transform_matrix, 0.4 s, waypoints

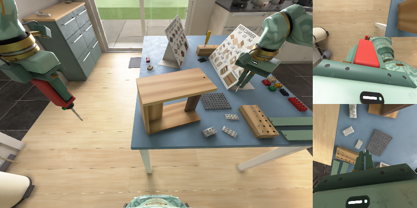R 535 -351 228, 0 -1 -100, 78 63 -1, 6. L 401 283 307, 1 2 -100, -24 -97 -2, 42. Base. Head 0 50. Camera 160 0 548, 64 0 -77, 0 -100 0
right matrix: -0.630 0.777 0.000 0.535 0.777 0.630 -0.011 -0.351 -0.008 -0.007 -1.000 0.228; gripper: 0.006
left matrix: 0.972 -0.236 0.009 0.401 -0.236 -0.972 0.018 0.283 0.004 -0.020 -1.000 0.307; gripper: 0.042
base: 0.000 0.000 0.000
head: -0.001 0.874

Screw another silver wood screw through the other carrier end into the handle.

right matrix: -0.353 0.935 -0.003 0.554 0.935 0.353 -0.012 -0.245 -0.010 -0.007 -1.000 0.298; gripper: 0.000
left matrix: 0.972 -0.236 0.009 0.401 -0.236 -0.972 0.018 0.283 0.004 -0.019 -1.000 0.308; gripper: 0.032
